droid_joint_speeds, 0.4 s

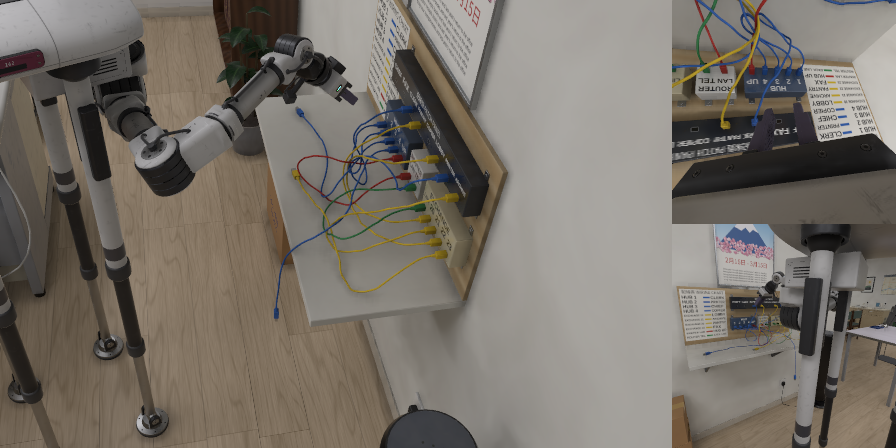R joints 104 97 -67 119 93 -63 19, 678 -270 1085, 71 1 -71, -3 100 -1, 27. Torso joints 598. Base. Camera -211 -1331 1988, 47 55 -69, 81 -58 8

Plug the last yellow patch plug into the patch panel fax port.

[0.11, -0.36, -0.03, 0.08, 0.36, -0.07, -0.90, 0.76, 0.001, 0.000, 0.000, 0.000]
